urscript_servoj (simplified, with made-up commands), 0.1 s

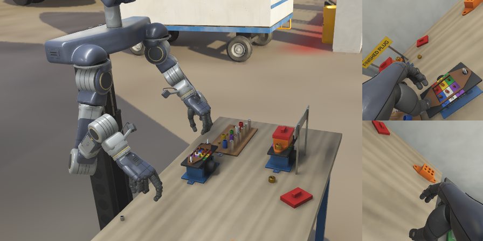R joints 89 25 -51 116 40 -95 -19, 384 -392 1006, 0 0 -100, 100 1 0, 69, tips 15 5 125, 24 88 126, 6 89 126, -10 40 66, -21 39 60. L joints 22 32 -76 128 3 -112 54, 356 39 1023, 0 0 -100, -100 9 0, 24, tips 15 -27 124, 24 -66 125, 6 -67 125, -10 -42 63, -22 -40 57. Torso joints 667. Base. Camera 992 -1176 1668, -47 79 -40, 87 48 -7
right: servoj([1.5612, 0.4325, -0.8898, 2.0274, 0.6977, -1.6615, -0.3397])
right: rq_move(73)
right: set_thumb([0.015, 0.005, 0.125])
right: set_index([0.024, 0.088, 0.126])
right: set_middle([0.006, 0.089, 0.126])
right: set_ring([-0.010, 0.040, 0.066])
right: set_little([-0.021, 0.039, 0.060])
left: servoj([0.3880, 0.5595, -1.3181, 2.2394, 0.0453, -1.9625, 0.9407])
left: rq_move(190)
left: set_thumb([0.015, -0.027, 0.124])
left: set_index([0.024, -0.066, 0.125])
left: set_middle([0.006, -0.067, 0.125])
left: set_ring([-0.010, -0.042, 0.063])
left: set_little([-0.022, -0.040, 0.057])
set_torso([0.667])
set_base([0.000, 0.000, 0.0000])

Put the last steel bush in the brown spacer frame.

right: servoj([1.5638, 0.4290, -0.8903, 2.0278, 0.6969, -1.6609, -0.3432])
right: rq_move(71)
right: set_index([0.024, 0.089, 0.126])
right: set_little([-0.022, 0.039, 0.060])
left: servoj([0.1946, 0.5998, -1.2919, 2.1582, 0.0630, -1.9323, 0.9919])
left: rq_move(191)
left: set_ring([-0.010, -0.041, 0.064])
left: set_little([-0.021, -0.040, 0.059])
set_torso([0.668])
